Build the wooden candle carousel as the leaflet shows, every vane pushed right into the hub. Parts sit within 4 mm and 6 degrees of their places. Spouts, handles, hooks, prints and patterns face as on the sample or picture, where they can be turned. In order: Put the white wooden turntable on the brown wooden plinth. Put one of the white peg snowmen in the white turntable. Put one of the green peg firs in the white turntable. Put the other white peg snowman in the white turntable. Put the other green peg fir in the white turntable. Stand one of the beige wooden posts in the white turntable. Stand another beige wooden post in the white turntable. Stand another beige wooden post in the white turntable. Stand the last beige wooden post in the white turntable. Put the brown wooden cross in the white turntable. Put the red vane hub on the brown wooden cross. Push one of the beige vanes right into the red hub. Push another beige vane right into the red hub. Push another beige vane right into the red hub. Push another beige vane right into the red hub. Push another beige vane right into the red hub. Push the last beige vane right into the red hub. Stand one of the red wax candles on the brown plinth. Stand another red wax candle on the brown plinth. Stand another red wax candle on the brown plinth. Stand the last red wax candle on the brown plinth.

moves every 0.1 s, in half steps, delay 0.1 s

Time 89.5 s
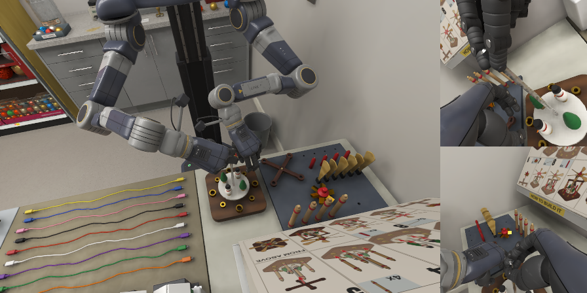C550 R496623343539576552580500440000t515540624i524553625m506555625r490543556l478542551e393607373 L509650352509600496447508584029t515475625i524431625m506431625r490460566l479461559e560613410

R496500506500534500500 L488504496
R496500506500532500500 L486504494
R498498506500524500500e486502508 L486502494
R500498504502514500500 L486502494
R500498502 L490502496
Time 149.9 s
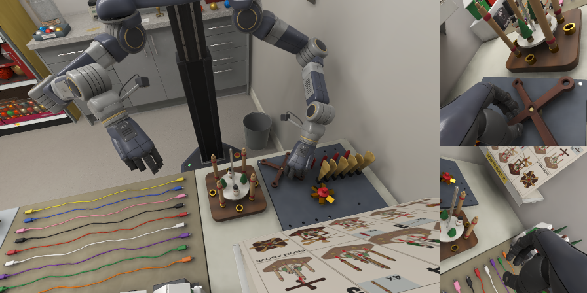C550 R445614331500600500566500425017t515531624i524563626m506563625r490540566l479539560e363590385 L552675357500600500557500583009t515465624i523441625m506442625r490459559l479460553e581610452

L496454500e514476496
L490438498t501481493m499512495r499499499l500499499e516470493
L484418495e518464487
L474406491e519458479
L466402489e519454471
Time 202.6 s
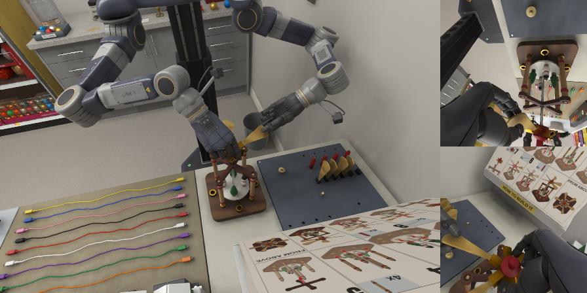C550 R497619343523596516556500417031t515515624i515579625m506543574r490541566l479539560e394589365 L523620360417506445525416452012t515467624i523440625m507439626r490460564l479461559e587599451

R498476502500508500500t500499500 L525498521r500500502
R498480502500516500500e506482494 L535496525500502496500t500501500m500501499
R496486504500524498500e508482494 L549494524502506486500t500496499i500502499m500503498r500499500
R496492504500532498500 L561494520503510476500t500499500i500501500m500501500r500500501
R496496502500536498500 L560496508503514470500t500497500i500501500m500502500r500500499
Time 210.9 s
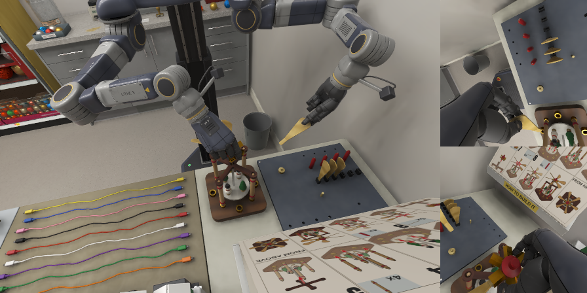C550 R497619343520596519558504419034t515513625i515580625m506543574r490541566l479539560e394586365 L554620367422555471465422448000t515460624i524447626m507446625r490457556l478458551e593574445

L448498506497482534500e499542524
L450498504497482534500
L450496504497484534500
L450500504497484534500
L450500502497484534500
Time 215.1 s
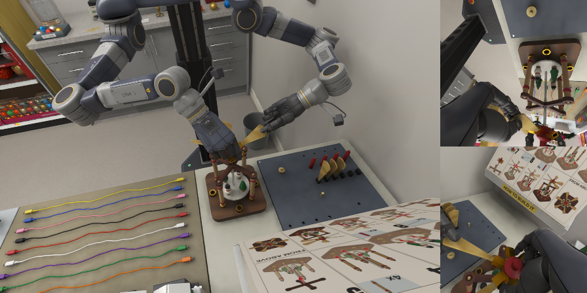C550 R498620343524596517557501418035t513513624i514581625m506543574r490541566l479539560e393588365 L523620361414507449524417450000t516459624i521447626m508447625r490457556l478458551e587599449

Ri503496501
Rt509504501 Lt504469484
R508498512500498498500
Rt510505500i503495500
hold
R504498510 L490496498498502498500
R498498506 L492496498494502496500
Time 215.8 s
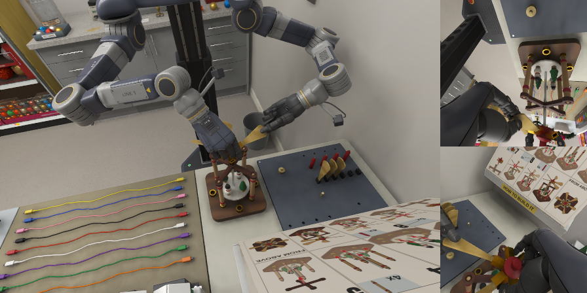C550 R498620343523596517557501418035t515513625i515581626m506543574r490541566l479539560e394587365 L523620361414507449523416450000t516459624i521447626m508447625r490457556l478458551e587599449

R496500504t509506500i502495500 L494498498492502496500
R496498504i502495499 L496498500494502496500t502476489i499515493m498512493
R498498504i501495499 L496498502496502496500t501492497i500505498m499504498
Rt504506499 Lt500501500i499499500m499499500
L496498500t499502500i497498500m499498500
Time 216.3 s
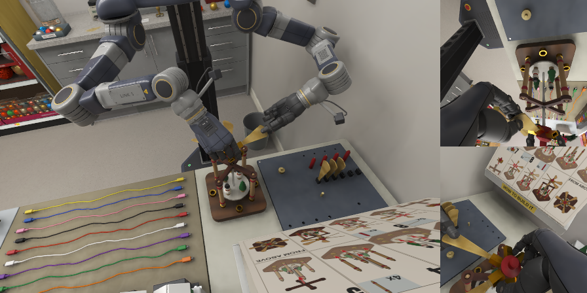C550 R497620343524596517557501418032t520514625i517578625m506543574r490541566l479539560e392588366 L523620361414507450520414454000t517460624i523446626m508447625r490457556l478458551e587599450

Rt502505499i500497500 Lt499503500i499497500m500497500
Rt500503500i499499500 Lt499503500i500496500m500496500
Rt498502500 Lt499505500i500495500m500494500r500502504l500501504
Rt497501500i499500500 Li501496500m499496500r500501504l500501503
Rt497500500i499500500 Lr500502507l501502506
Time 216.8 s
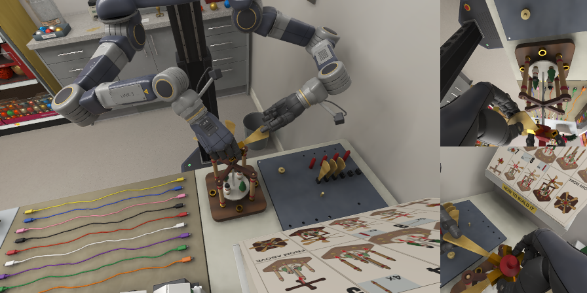C550 R497620343524595517557500418029t520517624i516578625m506543574r490541566l479539560e393588365 L523620360414507450520414454009t515465624i522441626m508441625r490458558l478459552e587599449

Rt497500500 Ll500500503
Rt496499500i499500500 Li501500500r500500504l500500503
Lr500500502l500500502
R498498502t497498500i500501500 L500498504r500500502
R498488502 L508498510
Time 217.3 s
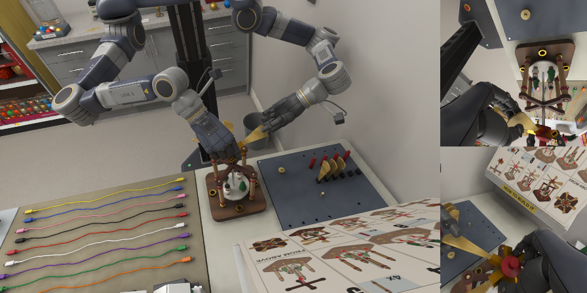C550 R497619343524595517557501418031t516516624i515579625m506543574r490541566l479539560e393588365 L523620360414507450519414454012t515467624i524440626m507440625r490459564l478460558e587599449

R498478502500502500500t498498500i500501500 L517498515r500500502l500500501
R498476502500508500500t499499500i500501500 L527498519500502498500
R498480504500516500500t500499500 L533498521502502494500i500502500l501501501
R496484502500526498500e508484494 L538494513501506484500t500495499i500504499m499502499r500500499l501501500e514464500
R496490502500532498500t501500500e512486494 L542492503503510474500t500499500i500501499m499501500r500501500l501501501
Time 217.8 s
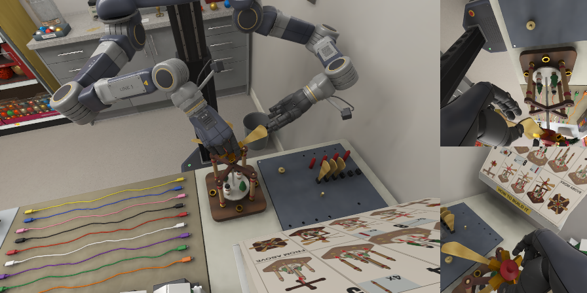C550 R497614343526595514547500412033t514514624i515580625m506543574r490541566l479539560e394585364 L531620364413513452513413453010t515466624i524441626m507440625r490459566l479461559e589595453

R496496502500534500500t501500500e518492493 L540490491503514468500
R496500502500536500500 L539488483503516466500
R496500504500536500500 L539486483503516466500
R496500504502536500500e528490491 L540488485503516466500
R496498504502536500500 L540488487503516468500
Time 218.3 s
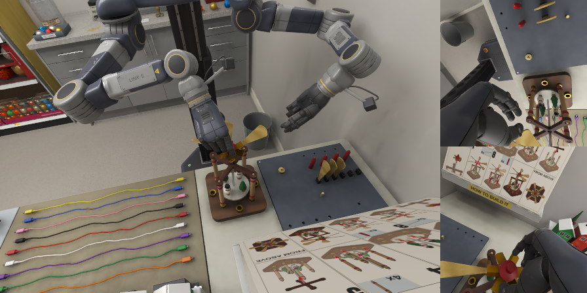C550 R497614343530595506519501402033t515514624i515580625m506543574r490541566l479539560e399583363 L542618361415538464483415451010t515465624i524441625m506441625r490460566l479461560e591582445

R496498504500536500500 L540488489503514468500
R498498504500536500500 L540490489503514466500
R498500504500536498500 L540492489503516466500
R498500502500534498500e538494497 L540494491505516466500e489452466
R496500502500534500500 L540496491505514466500e489456470
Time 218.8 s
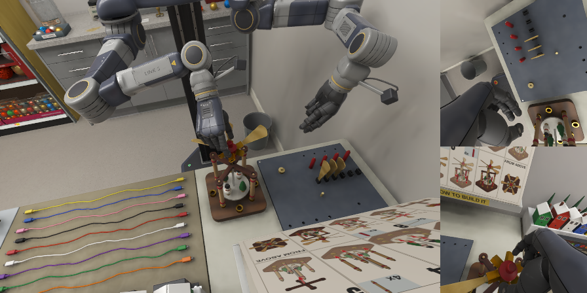C550 R497614343532595496485501401033t515514624i515580625m506543574r490541566l479539560e408582361 L554617358427564477451427453010t515465624i524441625m506441625r490460566l479461560e591570435

R496502504502534500500 L540496491503514466500e487462468
R498506504502532500500 L540498491503514466500e487468472
R498512504500524500500 L540502491503514466500e487474474
R498516502500516500500 L540506491503516466500e487478476
R496520502 L538512491503516466500e487482476
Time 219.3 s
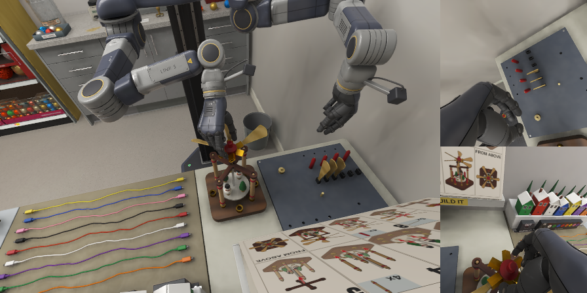C550 R497617343529595488457502410033t515514624i515580625m506543574r490541566l479539560e418582361 L568619355451586490422451461010t515465624i524441625m506441625r490460566l479461560e587558427

R496520502 L540520491503514466500e487486476
R498512502 L542534491503514466500
L546546491503514464500
L548562490503516466500
L544574491503516466500
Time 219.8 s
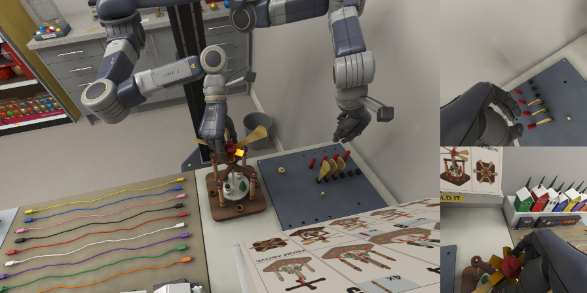C550 R497619343529595488457502410033t515514624i515580625m506543574r490541566l479539560e418584361 L582630353480598498406480472010t515465624i524441625m506441625r490460566l479461560e584558421

L534576493503514468500e487528468
L520568495501512472500e487524472
L508550500499508482500e489524476
L498530502500504492500
Rt499500500 L498514504
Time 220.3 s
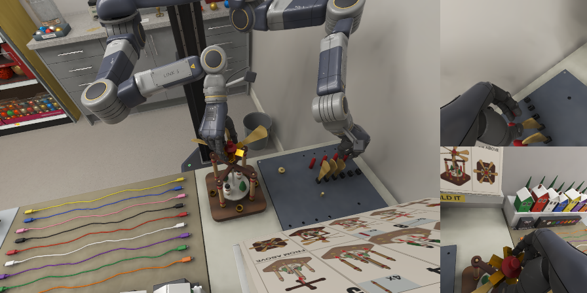C550 R497620343529595488457502410033t515513624i515580625m506543574r490541566l479539560e418584361 L588646351500600501402500481010t515465624i524441625m506441625r490460566l479461560e582564416

hold
hold
hold
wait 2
L498512502498498498500
L498524502
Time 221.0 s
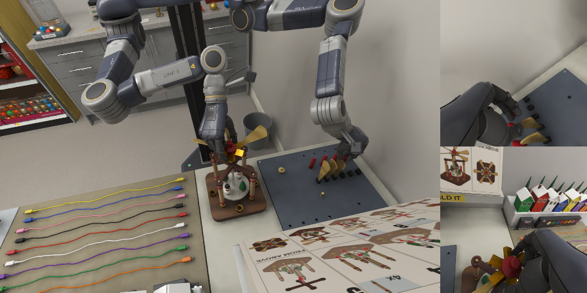C550 R497619343529595488457502410033t515513624i515580625m506543574r490541566l479539560e418584361 L588648351500600500402501481010t515465624i524441625m506441625r490460566l479461560e582566415

L498530502
L500526500
L498516502
hold
hold
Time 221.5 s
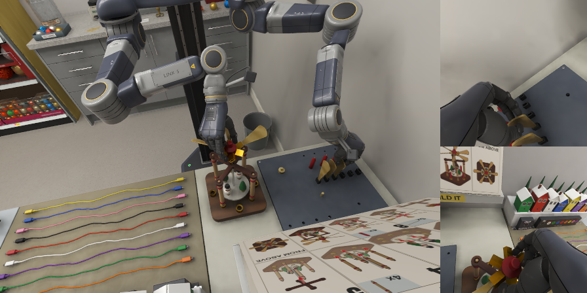C550 R497619343529595488457502410033t515513624i515580625m506543574r490541566l479539560e418584361 L588654351501600500402501481010t515465624i524441625m506441625r490460566l479461560e581570414

Lt500497500i500502500m500504500
Rt500501500 Lt500496500i500503500
Rt500501501 Lt500496500m500505500
Lt500496500i500503500m500505500
Lt500496500i500503500m500505500
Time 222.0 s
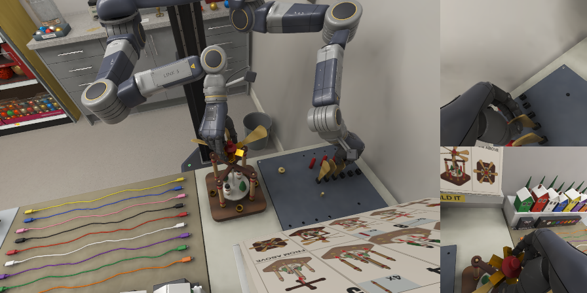C550 R497619343529595488457502410033t515514625i515580625m506543574r490541566l479539560e418584361 L588654351501600500402501480002t515462624i524444625m506446626r490460566l479461560e582570414

Lt500501500i500503501m500499500
Li500504500
Rt500500499 Lt500497499i500502500m500502499
Lt500492498i499501499m500505498r500499499l500499499
Lt501487496i499503498m500507497r500500497l500500498
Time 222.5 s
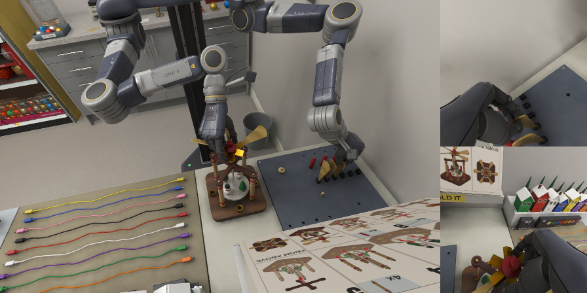C550 R497619343529595488457502410033t515514625i515580625m506543574r490541566l479539560e418584361 L588654351501600500402501480001t515462625i524446626m506446626r490460566l479461560e582570414

Lt501485495i498505497m500508496l501500497
Lr500500497l501500497
Lt501487496i499506498r500500497
Lr500500497l501500497
Lr500500497l500500498
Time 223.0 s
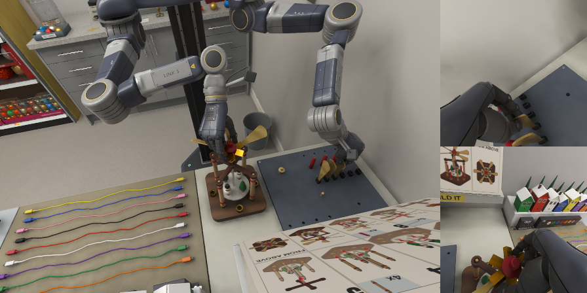C550 R497619343529595488457502410033t515513624i515580625m506543574r490541566l479539560e418584361 L588654351501600500402501481000t515460624i523446625m507447625r490460562l479461556e582570414

hold
Re500498500 Lr500499497l500500498e500512500
Le502524504
L498498502e504532510
R496500502500498500500 L498488502i498505498r500499498l500499499e504518510
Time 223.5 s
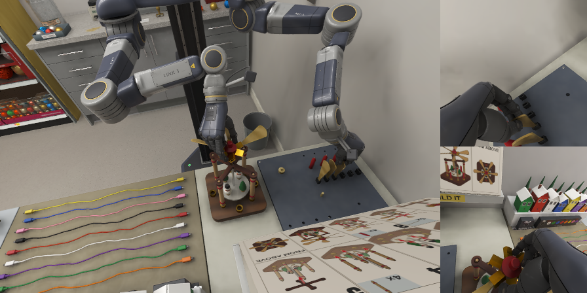C550 R497619343529595488457502410033t515513624i515580625m506543574r490541566l479539560e418583361 L588654351501600500402501481000t515460625i524446625m507447625r490460558l479461553e582573416

R496500502500492500500 L498474502e502494502
R496498500500484500500 L498456500
R496498500498476500500t500501500 L496444504t501487495i499505498r499499499l500499499
R496498500498470502500 L495436516
R498500502500466502500 L491432532
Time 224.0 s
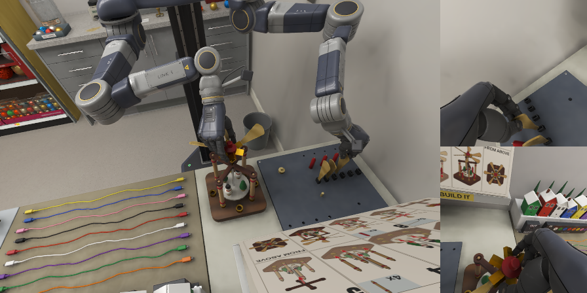C550 R497620343530595493473501404034t515513624i515580625m506543574r490541566l479539560e412584361 L588642353501600500402501481000t516460624i523446625m507447625r490458556l478459551e584568419

R498498500500466502500e462494501 L489430544e517458537
R498498500500466502500 L490432548e513456538
R498498500500466500500 L489446538500498506500e511470534
R498500500500466500500 L491464526500494514500e509484528
R498498500500464502500 L485478517499490522500
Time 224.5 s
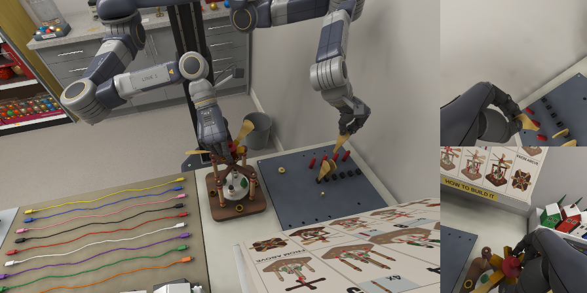C550 R497619343529596503505501400033t515514624i515580625m506543574r490541566l479539560e403583362 L586627363496600499402496479000t516460624i523446625m507447625r490458556l478459551e588559429

R498498500502464502500 L474486511497486530500
R498498500502466500500 L468490509497484534500
R500498500500466500500 L464492507497484534500
R498500500500466500500e478496505 L462492507497484534500
R498500500500466500500t499500500 L460494507497484534500
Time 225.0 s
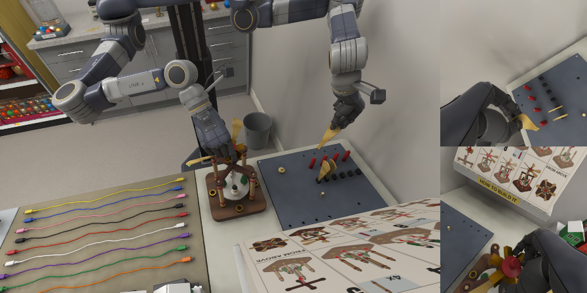C550 R497619343525596513537503407033t515514624i515580625m506543574r490541566l479539560e396583364 L576624364467594494412467466000t516460624i523446625m507447625r490458556l478459551e590564434

R498498500500468500500 L460494507497484534500e504516512
R498498502500470500500 L458496507497484534500e504522512
R498498502500478502500 L458496507497484534500e504530510
R498498502500486500500 L458496509497484534500e504530514
R498500502500492500500 L456496507497482532500
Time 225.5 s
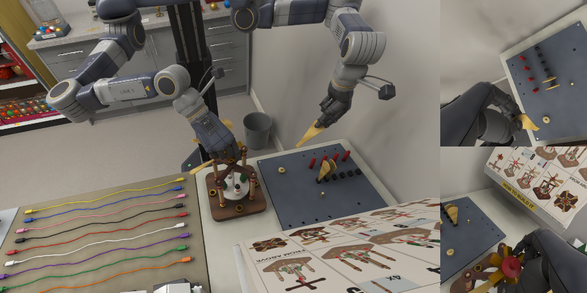C550 R497619343520596519558503419033t515514624i515580625m506543574r490541566l479539560e393584364 L564622366440579484433440455000t516460624i523446625m507447625r490458556l478459551e591570438

L454494507497482532500
L454494507497484534500
L454496507497484534500
L456496505497484534500
L456498505497484534500
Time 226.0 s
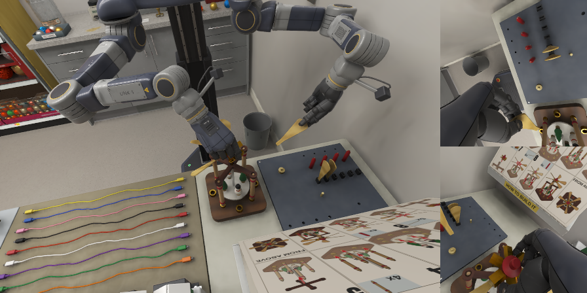C550 R497619343520596519559504419033t515514624i515580625m506543574r490541566l479539560e393584364 L552621367422556471463423448000t516460624i523446625m507447625r490458556l478459551e592581444

L454498505497484534500i500505498m498509496r500499499l500499500
L454496505497484532500
L456496505497484532500e491540526
L454498505497484534500i499504498m500507496
L456500503495484534500
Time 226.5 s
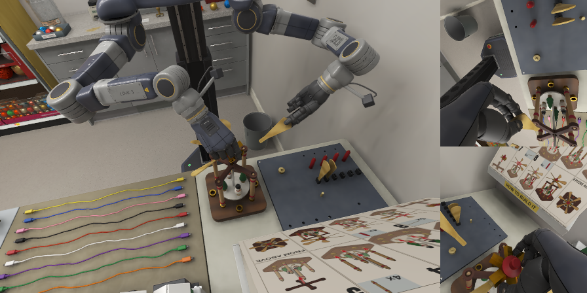C550 R497619343520596519559504419033t515514624i515580625m506543574r490541566l479539560e393584364 L540619367414529457498415447000t516460624i524446625m506447625r490457556l478458551e589594451

L458500501495484534500
R498498500 L466500497497486530500
L472500495499490524500
L476500493498494514500
L478500491
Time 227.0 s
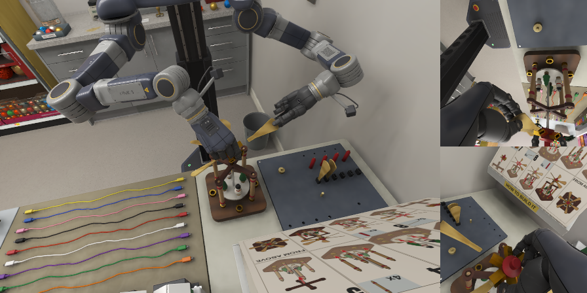C550 R497619343520596519559504419033t515514624i515580625m506543574r490541566l479539560e393584364 L532619366415507447524416450000t516459624i524445625m507447625r490457556l478458551e585605455

L484500495
L492498498500500500500
hold
hold
R500498502500502494500 L496500504498498498500
R500500502500504490500 L494500504494498496500
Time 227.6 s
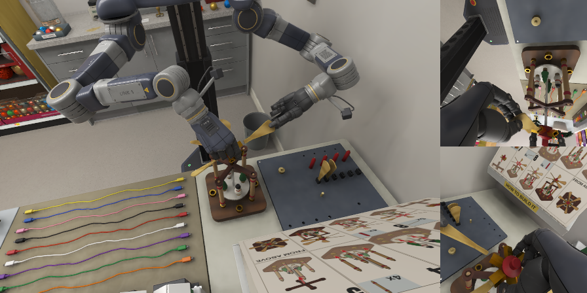C550 R497619343521596519559503419033t515514624i515580625m506543574r490541566l479539560e393584365 L529619364416506447525416451000t516459624i524445625m507447625r490457556l478458551e584606454

R498500502 L490498506490496492500
L488498506488494490500
L488498504492496492500
L490500500496498496500
R500500502t501500500 L492500498498500498500
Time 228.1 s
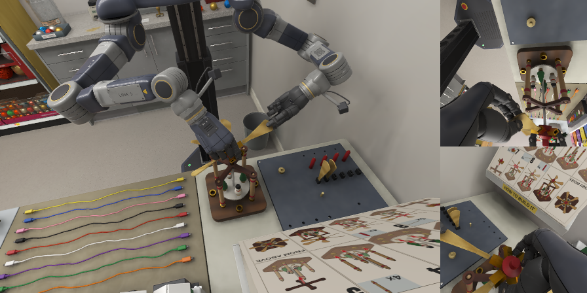C550 R497619343524595518558501418033t515514624i515580625m506543574r490541566l479539560e392586365 L527619365418507443522412458000t516459624i524445625m507447625r490457556l478458551e583608458

L492500496
R500498504 L490498496
R502498506t501500500 L490498496
hold
hold
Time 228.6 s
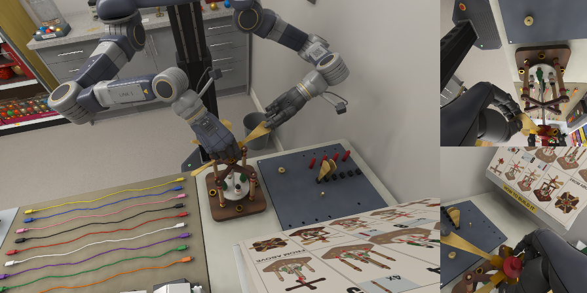C550 R498619343524595518558501418034t514513624i514580625m506543574r490541566l479539560e392585365 L526619364418507443521411459000t516459624i524445625m507447625r490457556l478458551e583608456

Ri501499500 Lt499488496m499508496
hold
Rt503500500 Lt500485494i498506498m499510495
Ri502499500 L494500498500502500500t502474488i497511496m498514492r500500501
R502498506t503501501 L494500494500506500500t503469484i497514495m498517490
L494500494i497514494m497518489
R504498506t504502501 L492500496t502469484m496518489r500499500
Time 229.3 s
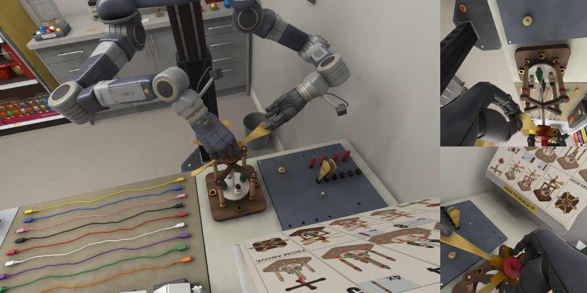C550 R498620343524595518557501418035t514512624i515580625m506543574r490541566l479539560e392585365 L526619363417507445520411459000t516459624i524446625m508448625r490457556l478458551e583607455

R506498508t504502500i501499501 L490498496m498517490
R506498510 L486498494e504494490
R506498510t505503500 L484498493
R506498510t506503500i501497500 L480498493
R506498510 L480498493
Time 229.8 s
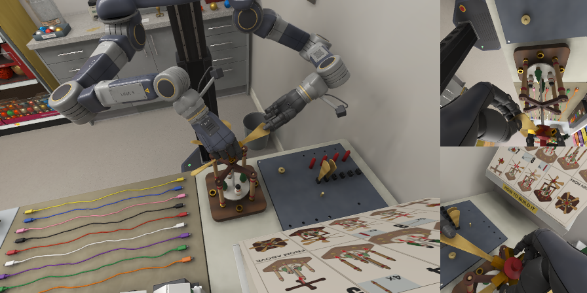C550 R498619343524595518557501418035t512512625i515581626m506543574r490541566l479539560e393585365 L524619362417507445520411458000t515459624i524446625m506448625r490457556l478458551e584607453

Rt507504500 L480500493
Rt508504500 L482500493
Ri502496500 L484498495
R506498510 L486498496
Rt509505499i502496499 L486498496
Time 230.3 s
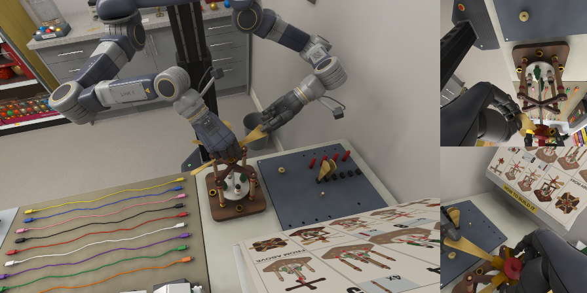C550 R498619343524595518557501418035t513512624i514581626m506543574r490541566l479539560e393585365 L523620361417507445520411458000t515459624i524446625m506448625r490457556l478458551e583607452

R508498512 L486498496
Rt510505500
Rt510506500i502495500
Rt511506500
hold
R502498508t512507500i503495500 L488500498498500502500
R498498506 L492500500496500504500
R496498504 L494502502
R498498502t509507500 L496502504498500502500t502476489i498510496m499513493
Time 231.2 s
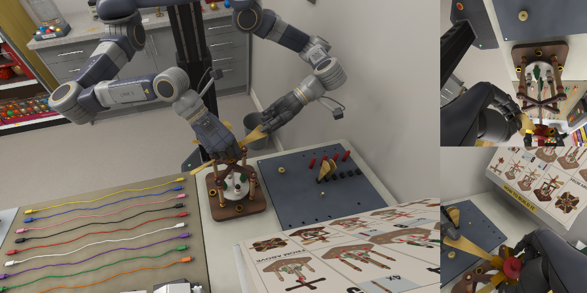C550 R497620343524595518558501418035t516512624i516580625m506543574r490541566l479539560e392586365 L523620360417506445521411460000t515459624i524446625m506448625r490457556l478458551e583608453

Rt507507500i501495500 L496500504498500502500t500492497i499503499m500505498
R500496504i500496500 Lt500501500i500499500m500499500
Rt504506500 Lt500502500i500498500m499498500
Rt503505500 Lt500503500i500497500m500497500
Rt500504500i499498500 Lt500503500i500496500m500496500
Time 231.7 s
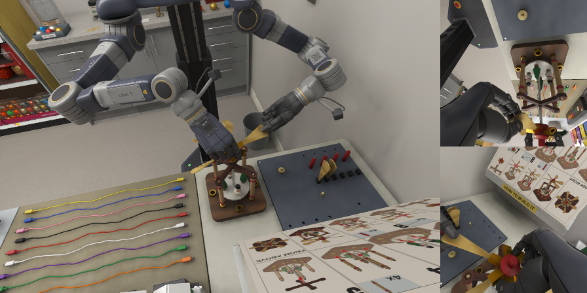C550 R497620343524595519558501418030t521515625i517578625m506543574r490541566l479539560e392586365 L523620361417504444522411461001t516461624i524444625m506446625r490457556l478458551e582609454

Rt498503500i499499500 Lt499505500i500496500m500495500r500502504l501502502
Rt497501500 Lr500501504l500501503
Rt496500499i499500500 Lm500497500r500501505l501502505
Rt496500499 Lr500500504l500501503
Rt496499499i500501500 Ll500500502
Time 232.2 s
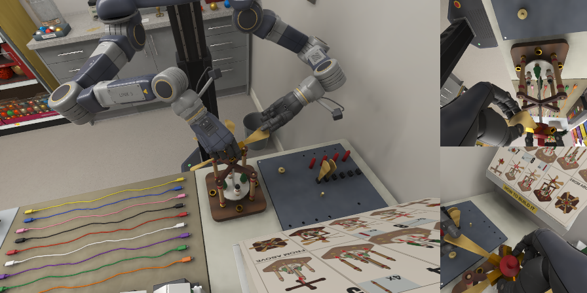C550 R497619343524595519558501418029t519517624i515578625m506543574r490541566l479539560e392586365 L523620361417504445522411461012t515467624i524440625m506440625r490458561l478460555e582609454

Rt497499500 Lr500500502l500500502
R498498502t497498500 L500500502r500500502
R498488502i500501500 L508500508
R498478502 L519498515r500501501l500500502
R498476502500508500500t500499500 L527496521500500496500r500501501
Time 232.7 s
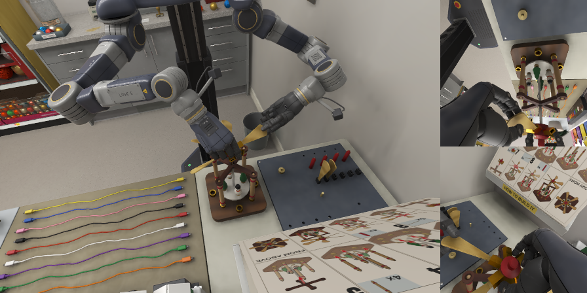C550 R497618343525595518558501418031t515515624i515579625m506543574r490541566l479539560e392585365 L523620361417504445522411461012t515467624i524440625m506440625r490458564l478460558e582609454

R498480504502516500500 L533496523502502492500t500499500r500501501l501501502
R496486504500526500500 L539494523503504482500t501495499i500502500m500502499r500501500l501500500
R496492502500532500500e512484494 L547492519505508472500t500499500i500499500m500501500r500501501l501500500e528446497
R496496502500534500500e518486493 L548494508507512466500t500496499i500501500m500502500r500501500
R496498504500536500500 L546496499507514464500t500502500m500500501r500500501
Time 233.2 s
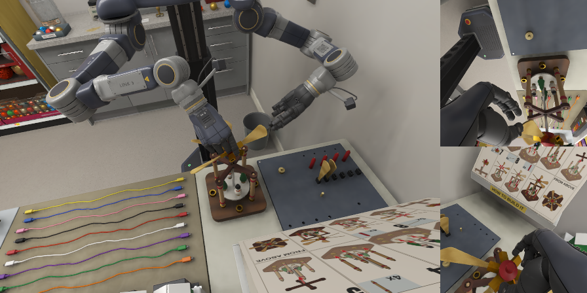C550 R497614343528595514539502408032t515514624i515580625m506543574r490541566l479539560e395581363 L535620367416519449506410457009t515464624i524440625m506441625r490460566l479461559e587598456

R496500504500536500500 L542496493507514466500
R496500504500536500500e528488491 L538498489507516466500t500502501
R496498504500536500500 L535500483507516466500
R496498504502536500500 L535502481505516466500
R496498504502536500500 L535506479505516466500
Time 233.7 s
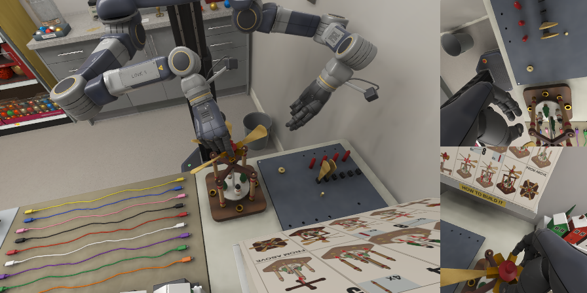C550 R497614343531595503506502400032t515514624i515580625m506543574r490541566l479539560e403579361 L547621364421549463470417454010t515466625i524441625m506441626r490460566l479461559e591584445

R496498504500536500500 L535510479507518466500
R498498504500536500500e540490495 L535516479507518466500
R498500504500536500500 L537520477505516466500
R496504504500534500500 L539522479505516466500e491466456
R496508504500532500500 L537526481505516466500
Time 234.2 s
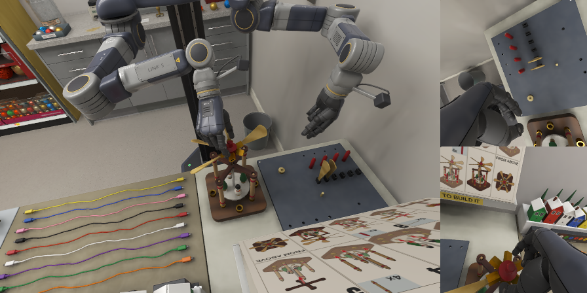C550 R497614343531595494475502403032t515514624i515580625m506543574r490541566l479539560e411578360 L557625359434571477442432456010t515465625i524441625m506441626r490460566l479461559e590576435

R498512502500524500500 L537528481505514466500
R498516502500516500500 L537530481505514466500
R498520502 L535530483505516464500
R498520502 L534530485505516464500
R496512502 L532528487505514466500e483486463
